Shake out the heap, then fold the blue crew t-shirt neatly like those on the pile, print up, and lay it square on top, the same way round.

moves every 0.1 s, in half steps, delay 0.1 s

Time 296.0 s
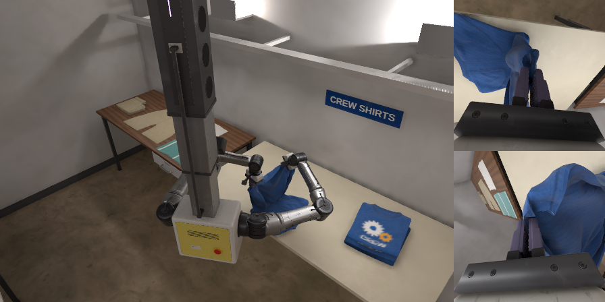C534 R570812678463564567532576444004e605813573 L518814629488598513435482574008e445766642

R536500469500508500500 L524500483500508500500 B500500519
R536500471500508500500 L522500484500508500500 B500500519
R535500471500508500500 L522500484500508500500 B500500518
R533500474500508500500 L520500485500506500500 B500500517
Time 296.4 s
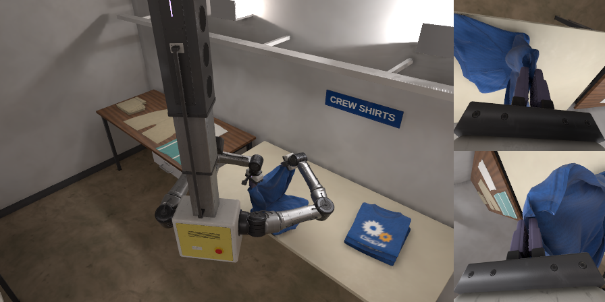C534 R570812677463564567532577444004e607812573 L518814629488598513435483574008e444766639

R531500474500506500500 L520500485500506500500e519494487 B500500517
R528500476500506500500 L519500487500506500500 B500500516
R526500476500506500500 L518500490500506500500 B500500515
R526500478500506500500 L517500488500506500500 B500500514
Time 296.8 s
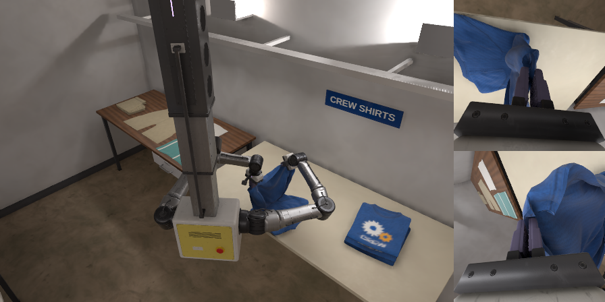C534 R570812677463564567531576444004e608811573 L518814629488598513435483574008e443766636

R525498481500504500500 L515500488500506500500 B500500513
R523498481500504500500 L514500491500506500500 B500500512
R519500483500504500500 L512500492 B500500511
R518500485500504500500 L512500492500504500500 B500500510
